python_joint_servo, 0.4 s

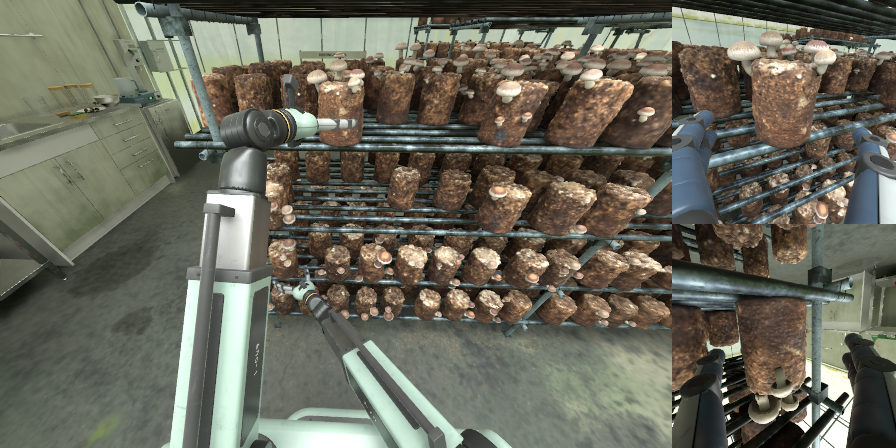R joints -29 60 139 -28 23 -66, 656 224 607, 75 64 -17, -65 76 0, 126, tips 0 -76 146, 12 74 147, -12 74 146. L joints -2 136 85 24 -57 74, 625 64 1256, 92 -37 -14, -38 -93 0, 126, tips 0 83 140, 12 -82 142, -12 -82 142. Torso joints 418. Camera 46 4 1400, 78 3 -63, 4 -100 0
right.servo_j([-0.514, 1.049, 0.139, -0.496, 0.394, -1.144])
right.gripper.move(0.126)
right.move_thumb(0.000, -0.076, 0.146)
right.move_index(0.012, 0.074, 0.147)
right.move_middle(-0.012, 0.074, 0.146)
left.servo_j([-0.042, 2.372, 0.085, 0.412, -0.989, 1.285])
left.gripper.move(0.126)
left.move_thumb(0.000, 0.083, 0.140)
left.move_index(0.012, -0.082, 0.142)
left.move_middle(-0.012, -0.082, 0.142)
torso.move(0.418)

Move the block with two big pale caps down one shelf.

right.move_index(0.012, 0.073, 0.147)
left.servo_j([-0.096, 2.287, 0.118, 0.383, -0.859, 1.276])
left.move_thumb(0.000, 0.083, 0.141)
left.move_middle(-0.012, -0.083, 0.141)
